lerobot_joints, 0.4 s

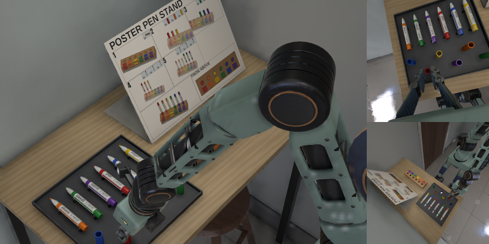R joints -30 18 -4 131 -29 14 53, 444 154 56, 34 1 -94, 0 -100 -1, 17. Torso joints 296. Camera -75 555 1067, 46 -52 -72, -75 -67 0
{"j1.pos": -29.6, "j2.pos": 18.1, "j3.pos": -4.4, "j4.pos": 131.2, "j5.pos": -29.2, "j6.pos": 14.1, "j7.pos": 52.9, "grip.pos": 13, "t1.pos": 295.7}

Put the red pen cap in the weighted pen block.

{"j1.pos": -28.9, "j2.pos": 17.3, "j3.pos": -3.6, "j4.pos": 131.1, "j5.pos": -28.7, "j6.pos": 15.0, "j7.pos": 52.2, "grip.pos": 0, "t1.pos": 295.7}
